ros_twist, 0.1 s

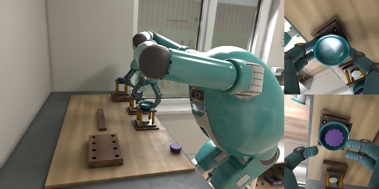R 391 -193 146, 0 0 -100, 93 36 0, 48, tips 0 -33 130, 12 32 131, -12 32 130. L 375 -3 122, 0 0 -100, 85 -52 0, 64, tips 0 41 145, 12 -40 146, -12 -40 147. Base. Camera 527 839 407, -15 -95 -28, -99 14 5

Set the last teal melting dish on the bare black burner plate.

right_twist: {linear: {x: 0.000, y: 0.000, z: 0.000}, angular: {x: 0.00, y: 0.00, z: 0.00}}
right_gripper: {position: 0.048}
right_thumb: {thumb_x: 0.000, thumb_y: 0.000, thumb_z: 0.000}
right_index: {index_x: 0.000, index_y: 0.000, index_z: 0.000}
right_middle: {middle_x: 0.000, middle_y: 0.000, middle_z: 0.000}
left_twist: {linear: {x: -0.002, y: -0.002, z: -0.009}, angular: {x: 0.00, y: 0.00, z: 0.00}}
left_gripper: {position: 0.049}
left_thumb: {thumb_x: 0.000, thumb_y: 0.000, thumb_z: 0.000}
left_index: {index_x: 0.000, index_y: 0.000, index_z: 0.000}
left_middle: {middle_x: 0.000, middle_y: 0.000, middle_z: 0.000}
cmd_vel: {linear: {x: 0.000, y: 0.000}, angular: {z: 0.00}}
